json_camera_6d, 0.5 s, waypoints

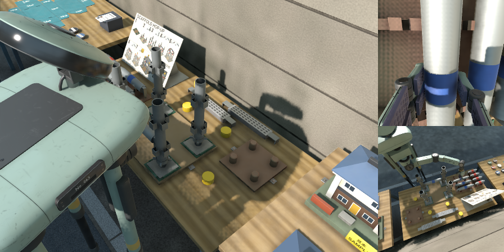R -422 -193 1668, 29 50 81, 72 -68 16, 41. Base. Camera 1770, 0 -72 -69
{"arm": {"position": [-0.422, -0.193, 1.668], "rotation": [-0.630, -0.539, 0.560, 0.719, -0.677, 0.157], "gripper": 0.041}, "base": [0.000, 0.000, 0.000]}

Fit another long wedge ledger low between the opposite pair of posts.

{"arm": {"position": [-0.423, -0.207, 1.653], "rotation": [-0.635, -0.539, 0.553, 0.713, -0.685, 0.152], "gripper": 0.032}, "base": [0.000, 0.000, 0.000]}
